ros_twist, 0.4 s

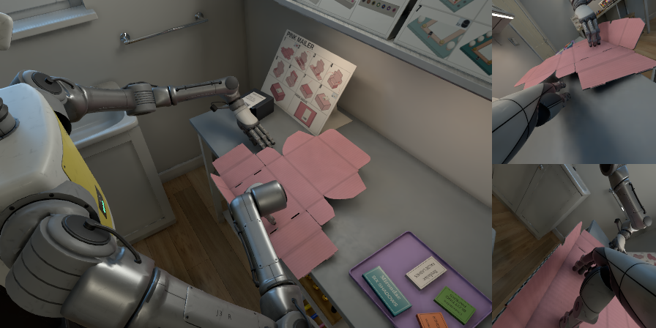R 516 -32 818, 26 -2 -97, 1 100 -2, 90, tips 10 -2 134, 24 104 136, 6 105 135, -11 105 131. L 674 308 783, 1 -11 -99, -20 97 -11, 40, tips 30 -105 101, 29 -155 105, 5 -166 110, -19 -157 105. Base. Camera 212 -545 1637, 32 63 -71, 86 -51 -7

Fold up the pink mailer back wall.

right_twist: {linear: {x: 0.002, y: 0.001, z: -0.003}, angular: {x: 0.00, y: 0.00, z: 0.00}}
right_gripper: {position: 0.091}
right_thumb: {thumb_x: 0.000, thumb_y: 0.000, thumb_z: 0.000}
right_index: {index_x: 0.001, index_y: 0.003, index_z: -0.001}
right_middle: {middle_x: 0.000, middle_y: 0.000, middle_z: 0.000}
right_ring: {ring_x: 0.000, ring_y: 0.000, ring_z: 0.000}
left_twist: {linear: {x: 0.035, y: -0.141, z: -0.002}, angular: {x: 0.00, y: -0.02, z: -0.36}}
left_gripper: {position: 0.039}
left_thumb: {thumb_x: 0.000, thumb_y: 0.000, thumb_z: 0.000}
left_index: {index_x: 0.000, index_y: 0.000, index_z: 0.000}
left_middle: {middle_x: 0.000, middle_y: 0.000, middle_z: 0.000}
left_ring: {ring_x: 0.000, ring_y: 0.000, ring_z: 0.000}
cmd_vel: {linear: {x: 0.000, y: 0.000}, angular: {z: 0.000}}
